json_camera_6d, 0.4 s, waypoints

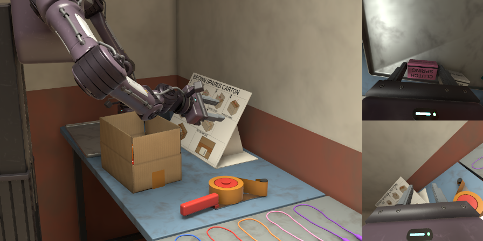R 110 -31 1490, 78 15 61, 25 82 -51, 50. L -223 56 2071, 1 96 30, -48 -25 84, 82. Base. Camera 1511, -1 -96 -30
{"right": {"position": [0.110, -0.031, 1.490], "rotation": [0.575, -0.552, -0.604, 0.249, 0.821, -0.513], "gripper": 0.050}, "left": {"position": [-0.223, 0.056, 2.071], "rotation": [-0.876, 0.155, -0.457, -0.482, -0.252, 0.839], "gripper": 0.082}, "base": [0.000, 0.000, 0.000]}

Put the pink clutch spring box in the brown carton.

{"right": {"position": [0.110, -0.031, 1.490], "rotation": [0.575, -0.552, -0.604, 0.249, 0.821, -0.513], "gripper": 0.050}, "left": {"position": [-0.223, 0.056, 2.071], "rotation": [-0.876, 0.155, -0.457, -0.482, -0.253, 0.839], "gripper": 0.065}, "base": [0.000, 0.000, 0.000]}
